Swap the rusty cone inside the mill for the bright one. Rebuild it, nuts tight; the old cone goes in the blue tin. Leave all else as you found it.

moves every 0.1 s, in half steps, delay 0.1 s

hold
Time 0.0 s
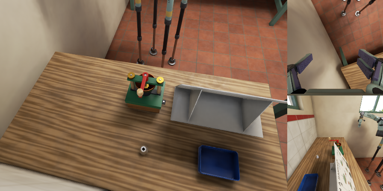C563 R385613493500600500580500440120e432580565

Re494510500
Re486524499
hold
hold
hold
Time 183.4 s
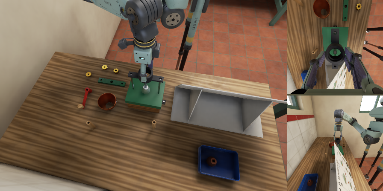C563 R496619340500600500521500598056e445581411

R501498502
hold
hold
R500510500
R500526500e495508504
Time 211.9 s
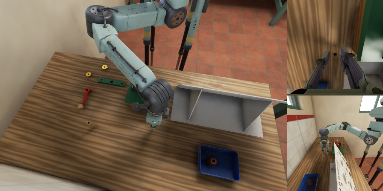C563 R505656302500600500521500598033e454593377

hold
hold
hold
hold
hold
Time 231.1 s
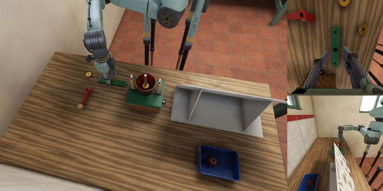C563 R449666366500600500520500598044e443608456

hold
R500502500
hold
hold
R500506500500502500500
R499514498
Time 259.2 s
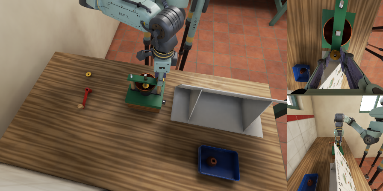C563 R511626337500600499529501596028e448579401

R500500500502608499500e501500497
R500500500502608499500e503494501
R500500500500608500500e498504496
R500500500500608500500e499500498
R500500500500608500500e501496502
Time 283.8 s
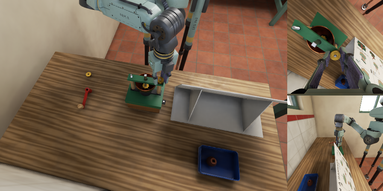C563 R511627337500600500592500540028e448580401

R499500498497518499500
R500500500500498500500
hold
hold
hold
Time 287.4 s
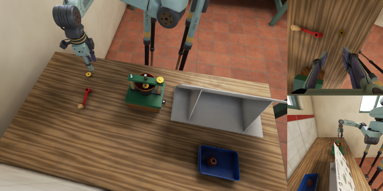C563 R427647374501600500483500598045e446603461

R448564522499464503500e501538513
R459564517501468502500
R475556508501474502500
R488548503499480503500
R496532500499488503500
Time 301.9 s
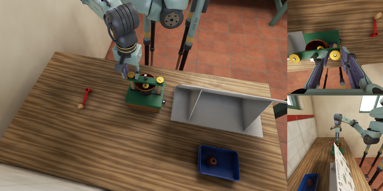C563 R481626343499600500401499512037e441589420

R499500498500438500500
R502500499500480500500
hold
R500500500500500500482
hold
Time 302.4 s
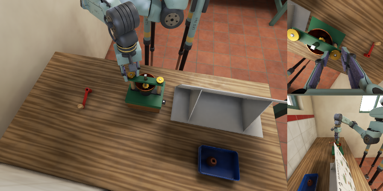C563 R481626343499600500403499474037e440593418

hold
hold
hold
hold
R498500501500508500500
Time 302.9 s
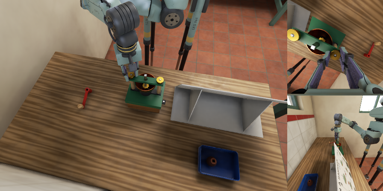C563 R481626343499600500403499474028e440593418

R498500501500546500500e506478510
R498500501500586500500e512458519
R498500501500604500500e516450522
R498500501500606500500e517450521
R498500501500608500500e521448519
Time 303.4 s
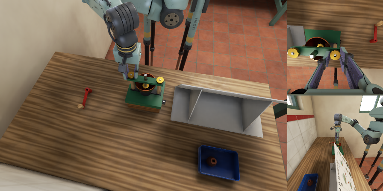C563 R481626343499600500407499535028e443583423

R498500501500610500500e511472511
R498500501502608499500e505488502
R500500500502610499500e502496499
R501500502500608500500e497510497
R501500502500606500500e498504501
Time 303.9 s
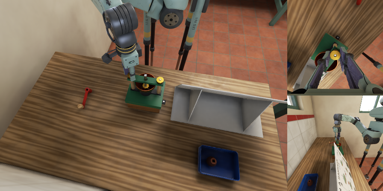C563 R481626343500600501483499598028e445580424

R501500502500606500500e502498499
R501500502500606500500e500502500
R500500500502606499500e503496501
R500500500502606499500e500500500
R500500500500606500500e501498502
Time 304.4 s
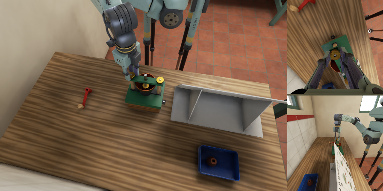C563 R481626343501600500581499559028e445580425

R500500500500608500500e501498502
R500500500500608500500e497508497
R500500500500606500500e498502501
R500500500500608500500e501498502
R500500500500606500500e500500500
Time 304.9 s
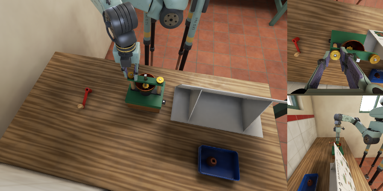C563 R481626343500600499593500463028e445579425

R500500500499608498500e500502500
R500500500500606500500e500500500
R500500500500608500500e499504498
R500500500500606500500e501498502
R500500500500606500500e500500500
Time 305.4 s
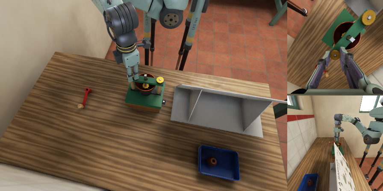C563 R481626343500600499526499404028e445580425

R500500500500606500500e501496502
R499500498500608500500e500496500
R500500500500598500500e500498500
R498500501500560500500
R498500501500522500500
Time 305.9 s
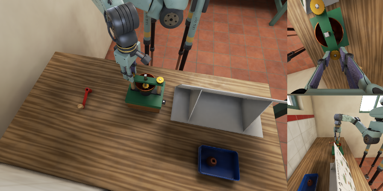C563 R481626343499600500437499422028e445579425

hold
hold
R500500500500500500510
R500500500500500500509
hold
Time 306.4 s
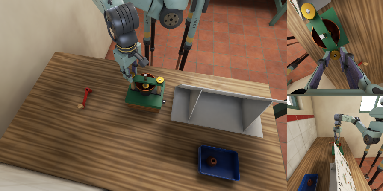C563 R481626343499600500434499425032e445578425

hold
R500500500500492500500
R500500500500454500500
R500500500500414500500
R500500500500398500500
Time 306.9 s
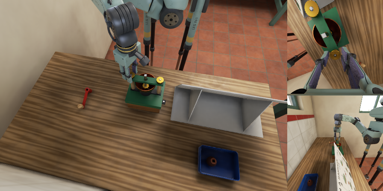C563 R481626343499600500454499411037e443584423

R500500500500396500500e491528489
R500500500500392500500e498510494
R500500500500394500500e501498502
R499502498500394500500e500500500
R500500500500394500500e500498500
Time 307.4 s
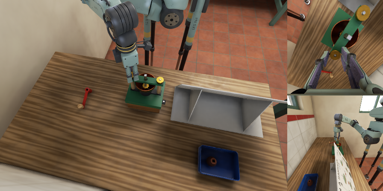C563 R481626343501600499550499414037e441588422

R500500500500392500500e501496502
R500500500500394500500e499502498
R500500500500394500500e500498500
R500500500498392501500e500500500
R500500500498392501500e501498502
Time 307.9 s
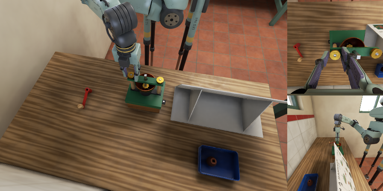C563 R481626343501600500600499497037e441588422

R500500500500392500500e502496499
R500500500501394502500e500500496
R500500500500394500500e502496499
R500500500500394500500e500498500
R500500500500394500500e499500498
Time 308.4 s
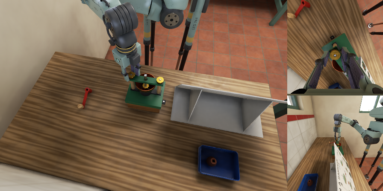C563 R481626343501600501555499584037e442588421

R500500500500394500500e502496499
R500500500500394500500e499502498
R500500500500394500500e499502498
R500500500500392500500e498506496
R500500500500394500500e501498502
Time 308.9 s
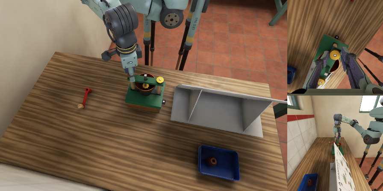C563 R481627343500600501457499590037e442588420

R500500500500394500500e501496502
R500500500500392500500e499498503
R500500500500394500500e496510500
R500500500500392500500e498506501
R500500500500400500500e497512497
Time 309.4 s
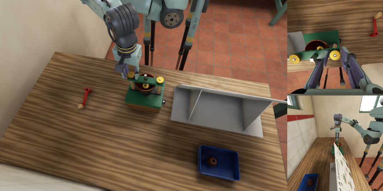C563 R481626343499600501401499511037e441589420

R500500500500440500500
hold
R500500500500496500500
R500500500500500500482
R500500500
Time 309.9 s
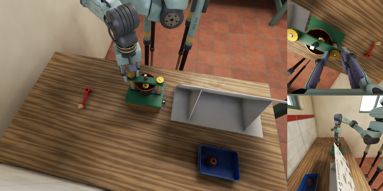C563 R481626343499600500404499474037e441591419

hold
hold
hold
hold
R500500500500508500500
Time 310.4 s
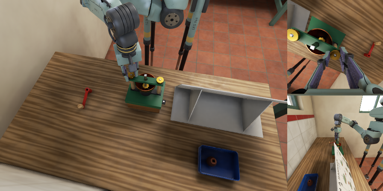C563 R481627343499600500403499474028e441591419

R500500500500544500500e506478510
R500500500500584500500
R500500500500604500500e517450521
R500500500500608500500e523442523
R500500500500606500500e514464514
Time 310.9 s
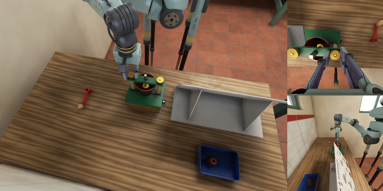C563 R481627343500600501407499537028e444580424

R498500501500604500500e503492503
R498500501500606500500e497504499
R498500501500608500500e498506496
R500500500500606500500e503496501
R500500500500606500500e500502500
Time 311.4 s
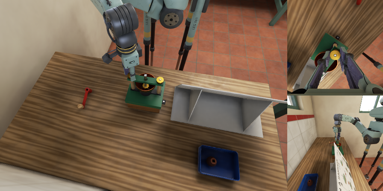C563 R481627343500600501492499600028e445579424

R498500501500608500500e501498502
R498500501500606500500e501498502
R498500501500608500500e500502500
R500500500500606500500e498504501
R500500500500608500500e498504501
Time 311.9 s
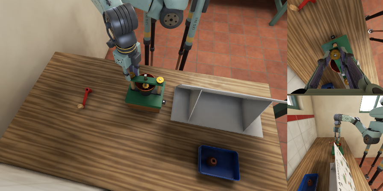C563 R481627343501600500574500567028e445580425

R500500500500608500500e498504501
R500500500500608500500e502496504
R501500502500608500500e499500503
R500500500499606498500e502498504
R500500500499606498500e502498504
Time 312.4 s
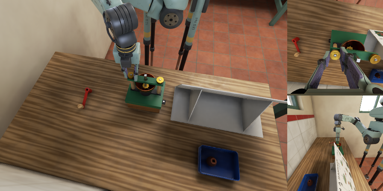C563 R481627343500600499596500471028e445579425

R500500500499606498500e496510500
R500500500499606498500e498504501
R500500500499606498500e501500502
R500500500499604498500e498504501
R500500500500606500500e501496502
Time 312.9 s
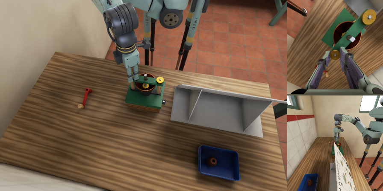C563 R481627343500600499527500404028e445580425

R500500500500608500500e500500500
R500500500500608500500e497508497
R500500500500600500500e499502498
R500500500500560500500
hold
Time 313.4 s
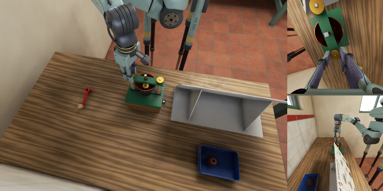C563 R481627343499600500437499422028e445579425

hold
R500500500500500500500
R500500500500500500510
R500500500500500500509
hold
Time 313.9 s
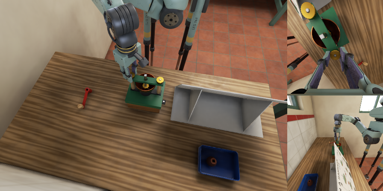C563 R481627343499600500435499424032e445579425

hold
R500498500500494500500
R500500500500456500500
R500500500500414500500
R500500500500396500500
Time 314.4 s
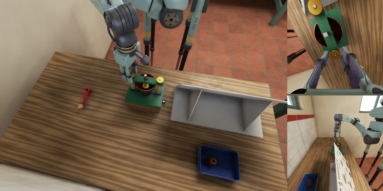C563 R481627343500600500463499407037e443584423

R499500498500394500500e489530489
R502502499500392500500e497510497
R500500500500392500500e501496502
R500500500500392500500e500500500
R500500500500392500500e500498500
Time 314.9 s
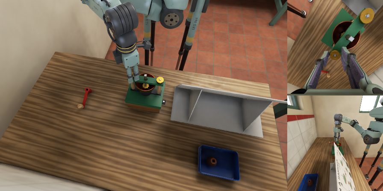C563 R481627343501600499559499420037e441589422

R500500500500394500500e501496502
R500500500500392500500e500500500
R500500500500392500500e503494501
R500500500500394500500e500500500
R500500500500394500500e499500498
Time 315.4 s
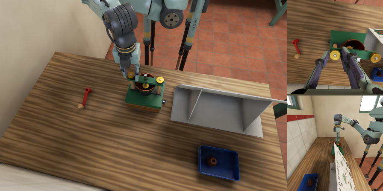C563 R481627343501600500600499508037e442588421

R500500500500392500500e500496500
R500500500498394501500e500500500
R500500500500394500500e502496499
R500500500500394500500e501500497
R500500500500394500500e500500500
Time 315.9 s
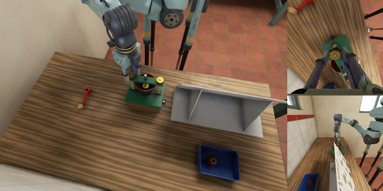C563 R481627343501600501546499589037e442588421

R500500500500394500500e501494502
R500500500500392500500e499500498
R500500500500392500500e499502498
R500500500500396500500e498508496
R500500500500392500500e501498502
